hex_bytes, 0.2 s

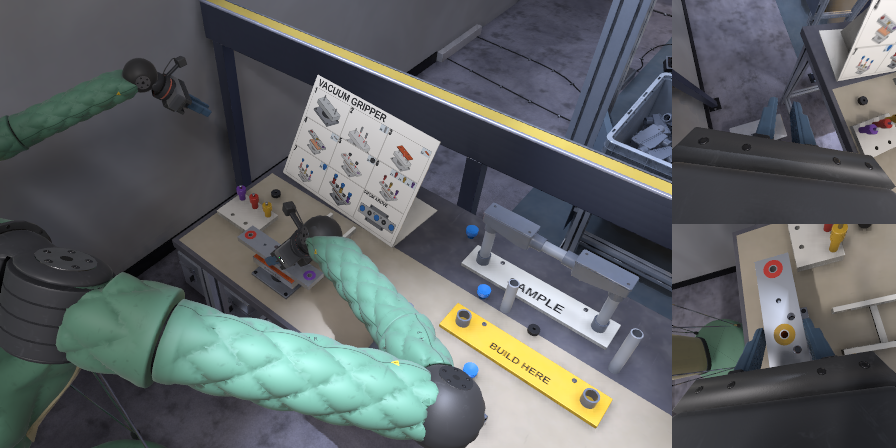R -134 1065 922, -50 75 42, 65 0 76, 52. L -373 995 1404, 66 70 26, 37 -1 -93, 19. Camera 1153, 0 72 69, 100 0 0

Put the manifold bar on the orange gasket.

7D68048308008008009EA800800800800800800D2B
